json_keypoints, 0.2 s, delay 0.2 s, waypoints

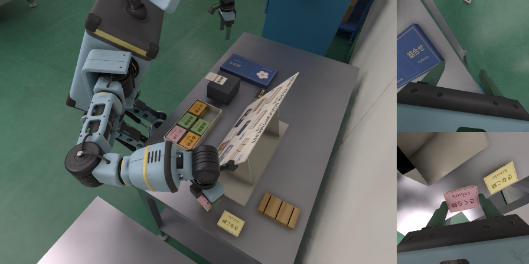R 379 -605 927, 2 0 -100, 63 -77 1, 71. L 488 261 964, 0 1 -100, -25 97 1, 80. Base. Camera 361 -916 1677, 0 60 -80, 100 0 0
{"right": {"points": [376.9, -604.7, 1047.0, 349.9, -569.7, 926.5, 407.7, -640.3, 927.6]}, "left": {"points": [488.1, 259.9, 1084.2, 475.6, 309.3, 964.6, 500.6, 212.2, 963.9]}, "base": [0.0, 0.0, 0.000]}

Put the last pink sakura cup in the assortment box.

{"right": {"points": [307.2, -554.5, 1077.0, 268.9, -539.5, 956.5, 348.2, -571.0, 957.6]}, "left": {"points": [486.6, 259.5, 1083.4, 474.8, 309.6, 964.0, 500.8, 212.9, 962.8]}, "base": [0.1, 0.1, 0.000]}
